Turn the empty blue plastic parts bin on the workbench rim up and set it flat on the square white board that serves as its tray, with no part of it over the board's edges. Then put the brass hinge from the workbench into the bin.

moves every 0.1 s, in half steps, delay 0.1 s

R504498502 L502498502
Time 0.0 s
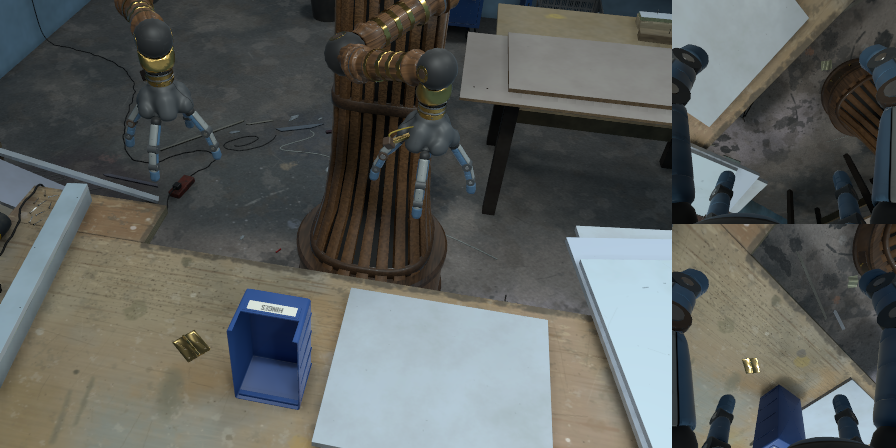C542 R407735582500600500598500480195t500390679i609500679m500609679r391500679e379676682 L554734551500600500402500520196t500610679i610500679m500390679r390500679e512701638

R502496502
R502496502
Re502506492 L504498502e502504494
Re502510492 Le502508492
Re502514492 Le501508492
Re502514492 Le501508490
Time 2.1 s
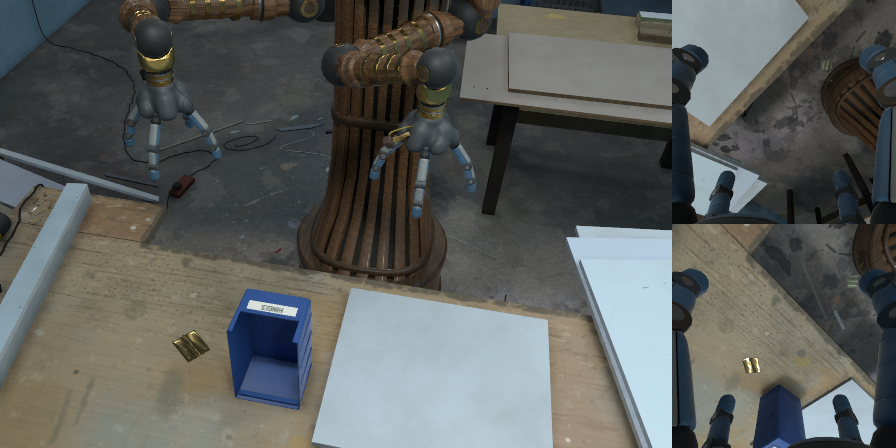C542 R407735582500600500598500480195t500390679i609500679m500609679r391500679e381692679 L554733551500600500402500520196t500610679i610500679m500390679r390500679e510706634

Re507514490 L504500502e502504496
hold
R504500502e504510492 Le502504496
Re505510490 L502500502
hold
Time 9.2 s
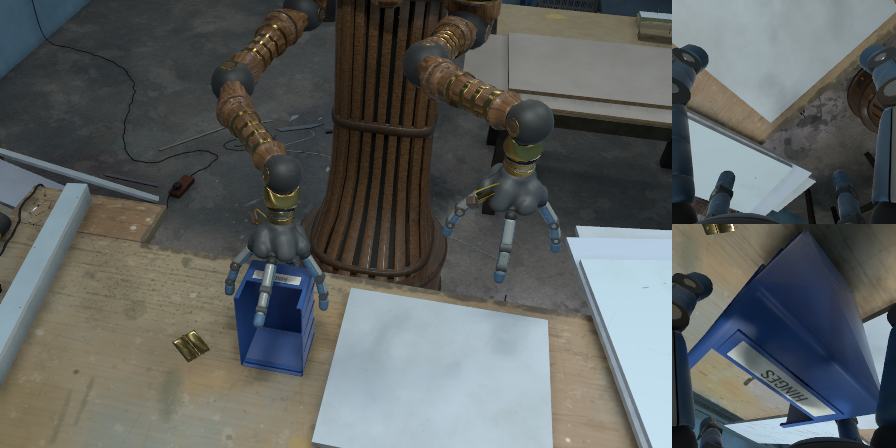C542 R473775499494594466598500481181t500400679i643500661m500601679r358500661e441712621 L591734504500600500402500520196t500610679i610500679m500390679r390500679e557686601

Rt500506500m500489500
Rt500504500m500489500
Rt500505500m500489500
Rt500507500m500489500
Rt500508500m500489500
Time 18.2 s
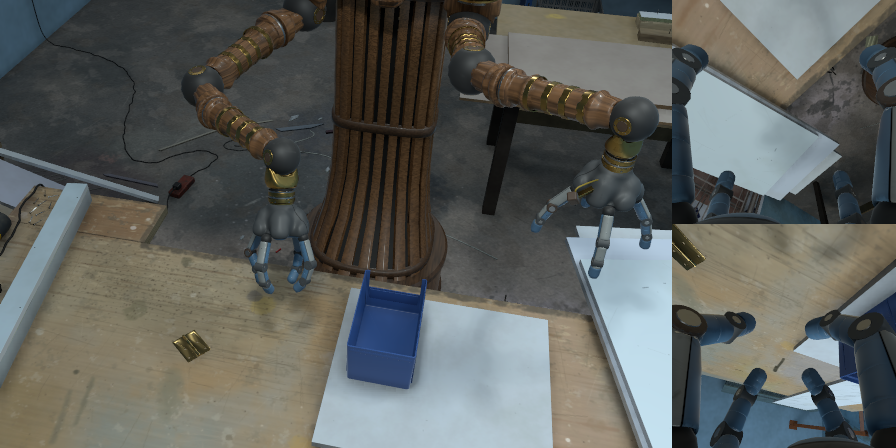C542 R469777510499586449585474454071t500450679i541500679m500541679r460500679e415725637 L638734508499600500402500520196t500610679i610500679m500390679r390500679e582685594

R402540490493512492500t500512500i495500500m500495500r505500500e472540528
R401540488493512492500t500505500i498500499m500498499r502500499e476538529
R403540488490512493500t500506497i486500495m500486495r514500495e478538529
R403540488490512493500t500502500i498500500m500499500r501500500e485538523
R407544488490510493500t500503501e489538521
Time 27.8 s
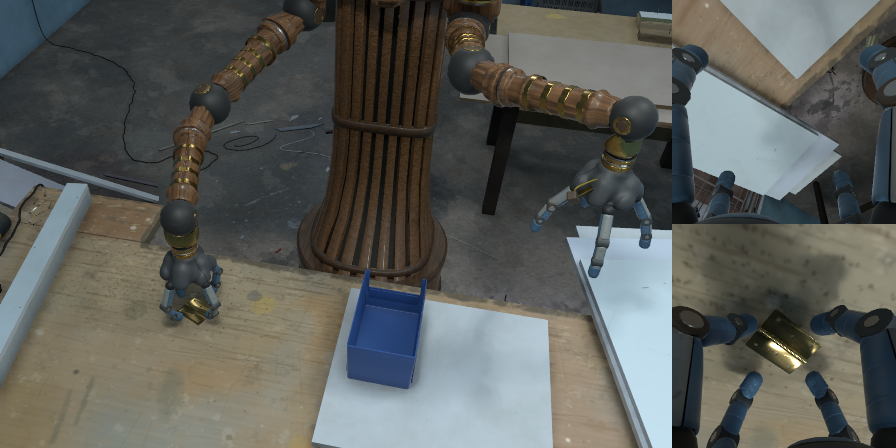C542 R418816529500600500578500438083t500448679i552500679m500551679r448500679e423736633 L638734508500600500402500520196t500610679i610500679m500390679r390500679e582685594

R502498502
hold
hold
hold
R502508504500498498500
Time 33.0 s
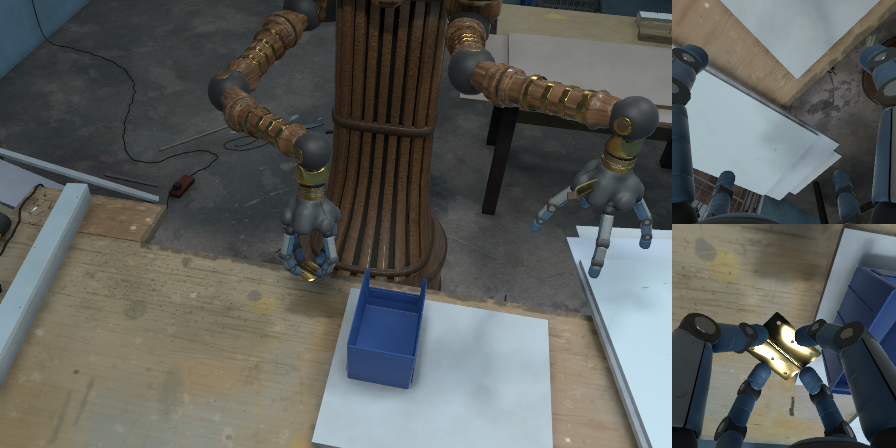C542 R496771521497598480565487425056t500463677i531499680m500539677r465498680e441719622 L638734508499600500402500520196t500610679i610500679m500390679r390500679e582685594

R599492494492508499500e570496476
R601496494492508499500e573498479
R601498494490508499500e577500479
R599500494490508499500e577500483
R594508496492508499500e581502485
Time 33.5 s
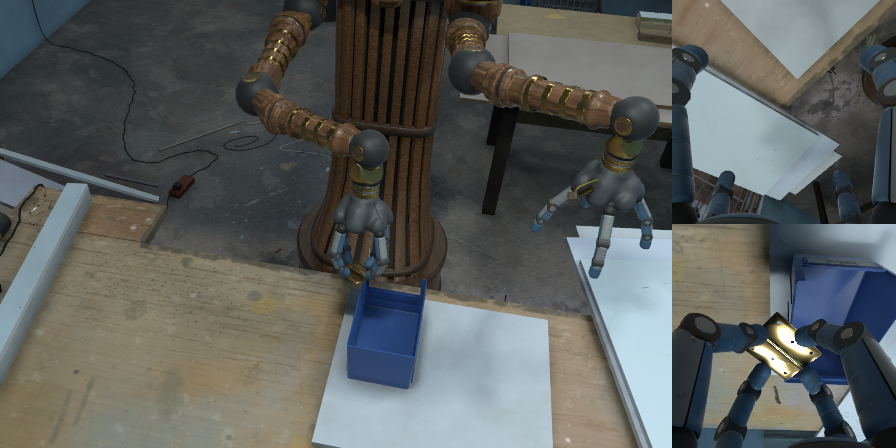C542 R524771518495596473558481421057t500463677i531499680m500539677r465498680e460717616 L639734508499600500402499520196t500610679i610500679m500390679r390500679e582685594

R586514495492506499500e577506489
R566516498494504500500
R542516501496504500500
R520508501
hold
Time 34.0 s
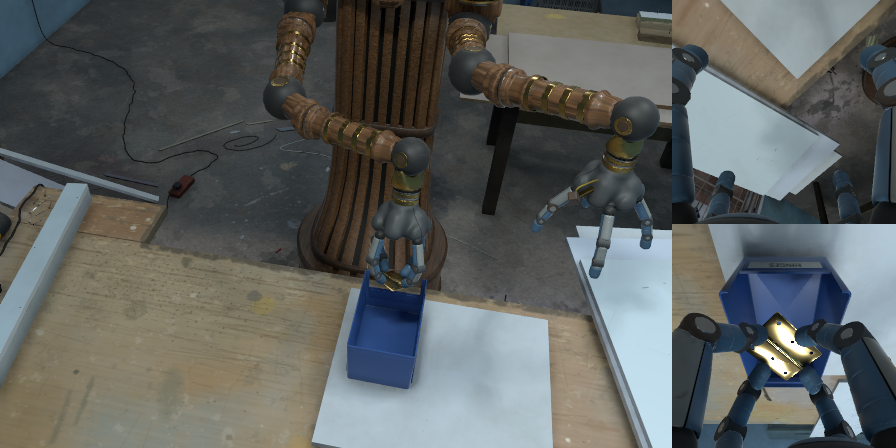C542 R540775516493595470555478419057t500463677i531499680m500539677r465498680e474718614 L639734508499600500402499520196t500610679i610500679m500390679r390500679e581685594

hold
R498498504
R498502502
R496520494
R495542486
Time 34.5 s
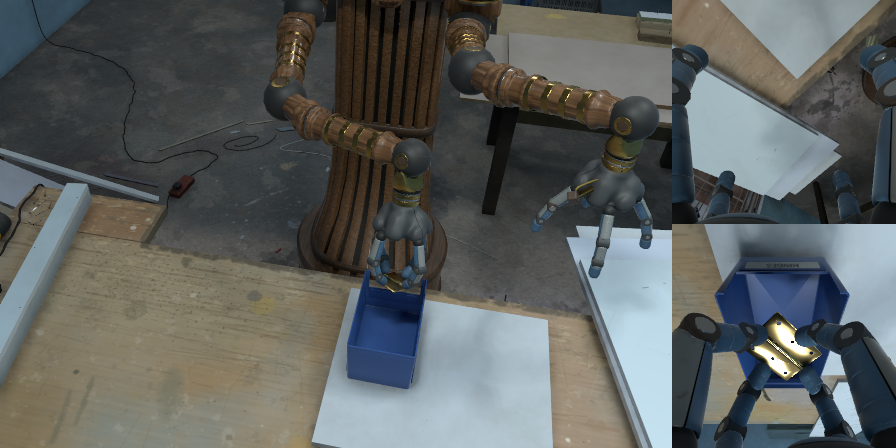C542 R540777516494595470555478419057t500463677i531499680m500539677r465498680e474719614 L639734508499600500402499520196t500610679i610500679m500390679r390500679e582685594

R493564480
R492578475
R492586473e540534505
R492586475
R493570480
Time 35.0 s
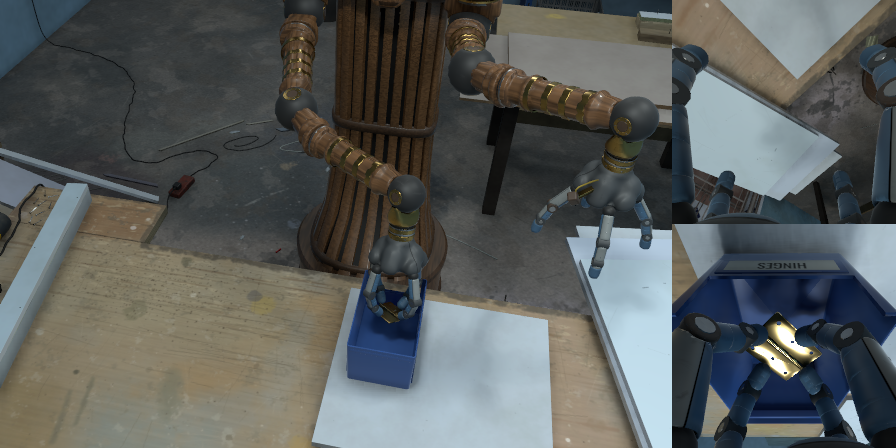C542 R538799508494595470555479419057t500463677i531499680m500539677r465498680e482728615 L638734508499600500402500520196t500610679i610500679m500390679r390500679e581685594

R495556486
R497540490
R496530496
R498514500
hold
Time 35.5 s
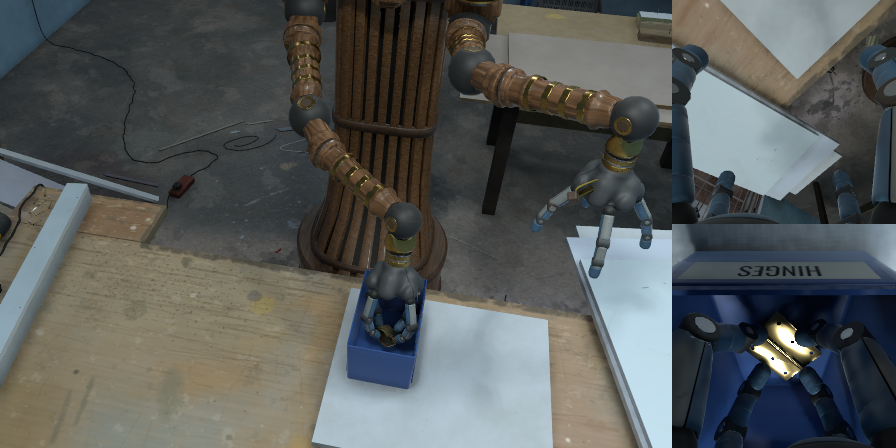C542 R538810505494595470555478419057t500463677i531499680m500539677r465499680e489733616 L639734508499600500402499520196t500610679i610500679m500390679r390500679e581685594

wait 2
Rt500506497i481501490m500487495r519501491
Rt500501500i494501495m500494498r508501495
Rt500495501i509501498m500502501r495502498
Rt500493502i514501500m500505502r490502500
Rt500493502i515501501m499507502r488501501
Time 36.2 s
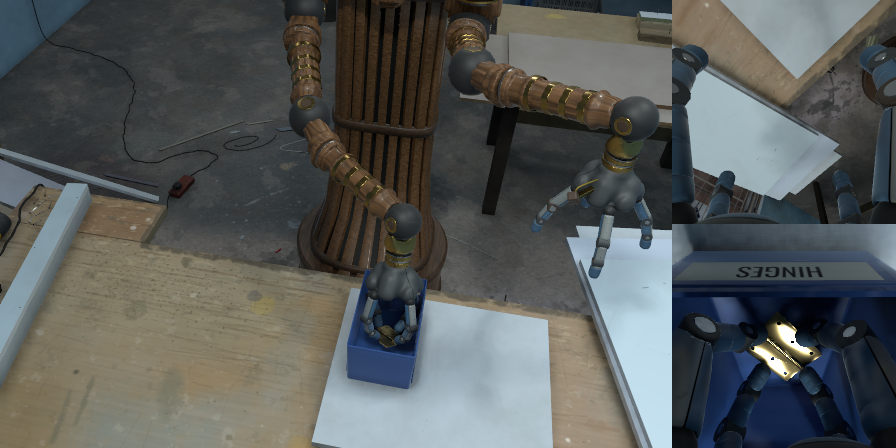C542 R538810504494595470555478419059t500460677i534500677m501539677r464500677e488733616 L639734508499600500402499520196t500610679i610500679m500390679r390500679e581685594

Ri508500501m499504501r493500501
R498498504
hold
R498486508
R499464514
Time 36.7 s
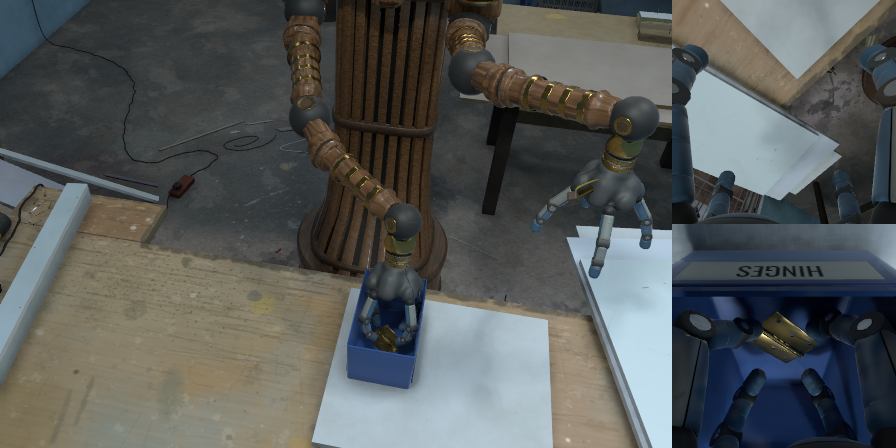C542 R538810505494595470555478419070t500455679i545500679m500544679r455500679e488733616 L639734508499600500402499520196t500610679i610500679m500390679r390500679e581685594

R501438522
R504418530e470464494
R504406532
R506402534
R504404538
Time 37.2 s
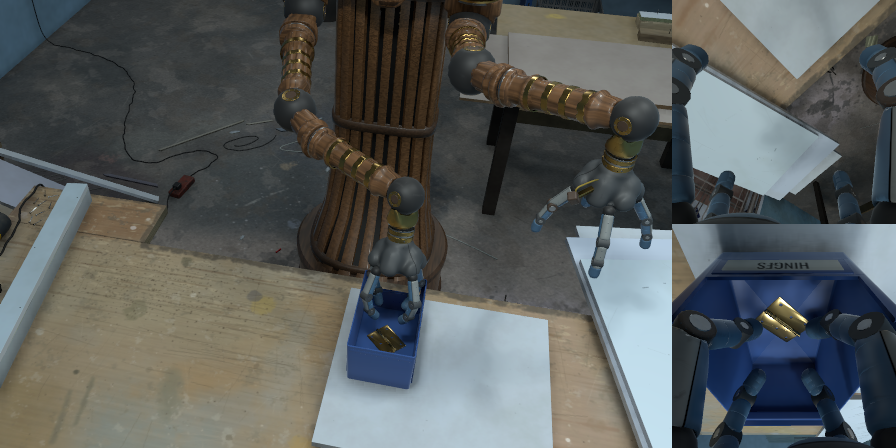C542 R539790511494595469555477420070t500455679i545500679m500544679r455500679e476724615 L638734508499600500402499520196t500610679i610500679m500390679r390500679e581685594

R499406544e472458498
R494412556
R488418565
R482428571
R479434575
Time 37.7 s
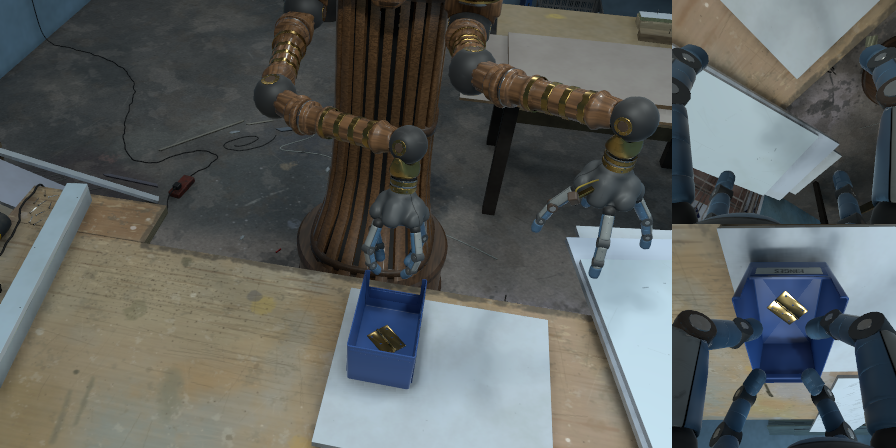C542 R537766525494595468555477420070t500455679i545500679m500544679r455500679e462716616 L639734508499600500402499520196t500610679i610500679m500390679r390500679e582685594

R482446565
R487458549e478484505
R492476532e490484501
R497488514e498494502
hold
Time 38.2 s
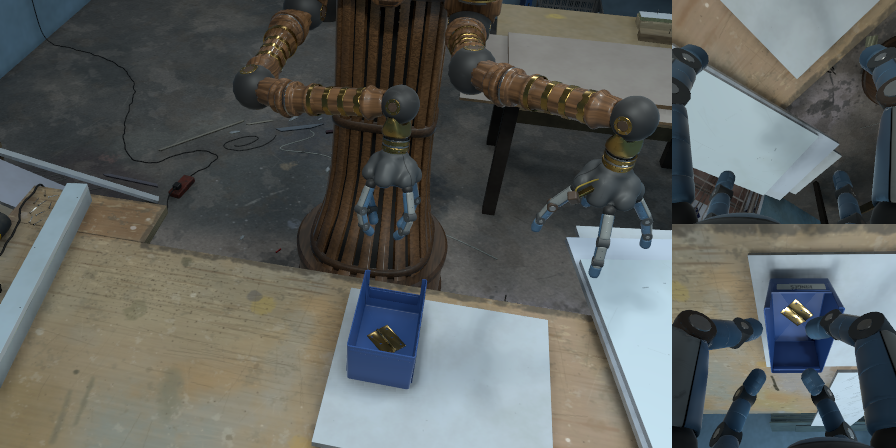C542 R534756538494595469555477420070t500455679i545500679m500544679r455500679e454712617 L639734508499600500402499520196t500610679i610500679m500390679r390500679e582686594

hold
hold
hold
R498498504
hold
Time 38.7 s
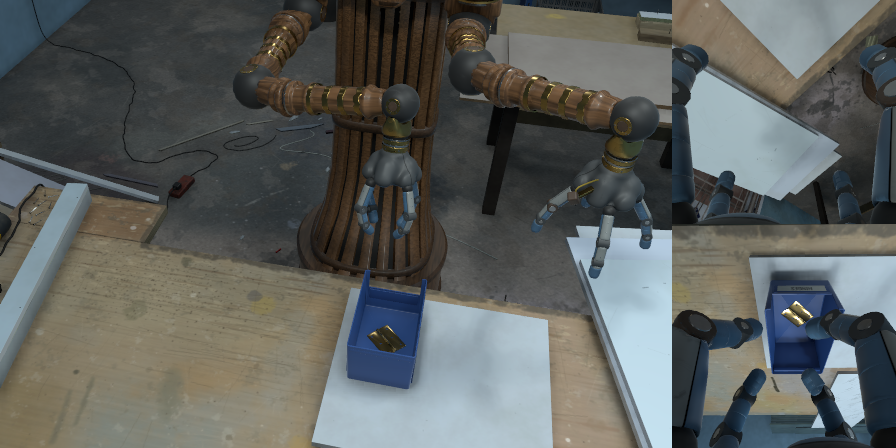C542 R534755538494595469555478420070t500455679i545500679m500544679r455500679e455712617 L638734508499600500402499520196t500610679i610500679m500390679r390500679e582686594

hold
hold
hold
hold
hold
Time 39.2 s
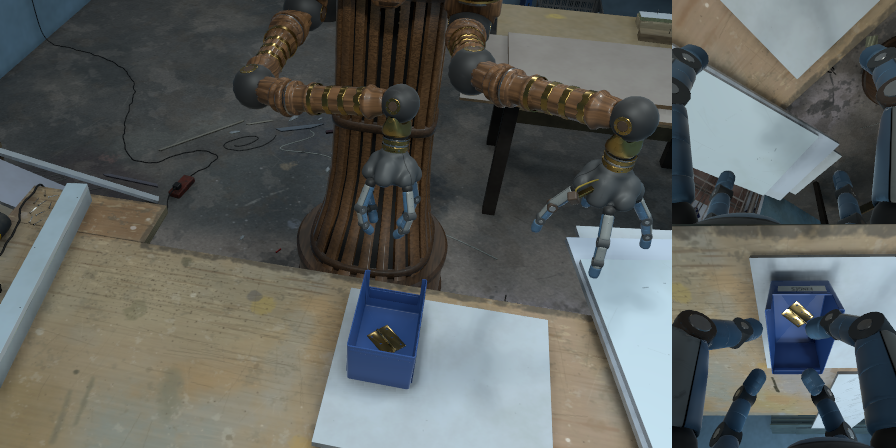C542 R534756538494595470555478419070t500455679i545500679m500544679r455500679e455712617 L639734508499600500402499520196t500610679i610500679m500390679r390500679e582686594

done
